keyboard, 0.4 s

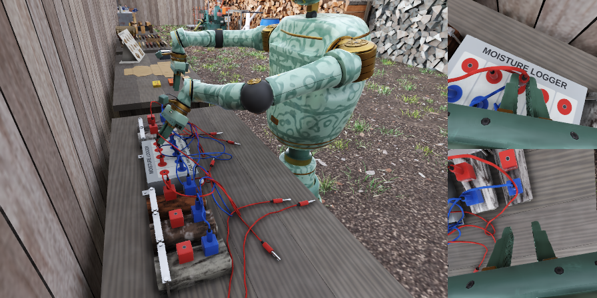R -220 368 1173, -17 98 -4, -32 -1 95, 28. L -226 448 812, -55 76 -35, -52 1 85, 12. Base. Camera 578, 0 51 86, 100 0 0

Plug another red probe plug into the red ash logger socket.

L> f2 x12
